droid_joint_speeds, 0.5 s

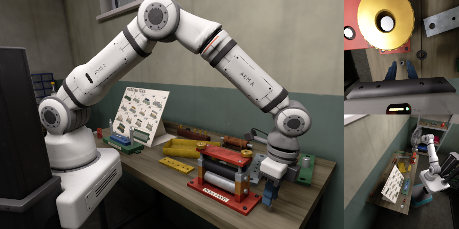R joints 94 49 85 5 53 -153, 29 -590 39, 8 12 -99, 82 -57 0, 27. Torso joints 541. Base. Camera -495 -453 402, 95 20 -25, 20 -98 -5

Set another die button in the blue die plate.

[0.00, 0.06, -0.01, 0.00, -0.05, -0.01, 1.00, 0.000, 0.000, 0.000, 0.000]
